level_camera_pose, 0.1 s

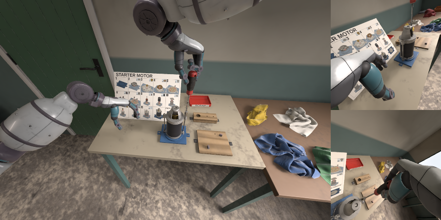R 100 239 437, 18 97 -15, 89 -9 45, 11, tips 21 38 152, 23 82 155, 9 55 79. L -196 485 433, 24 95 -20, -66 0 -75, 84, tips 22 -6 153, 33 -110 155, 9 -110 154. Base. Camera 611, 0 68 73, 100 0 0
R525560359518597485589491545011t500500500i500500500m500500500 L451621358524595480434500425084t500500500i500500500m500500500 B500500500

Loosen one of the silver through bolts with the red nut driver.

R526560359522598497554491584000t506540483i508458482m500500501 L451621358523595480434500425085
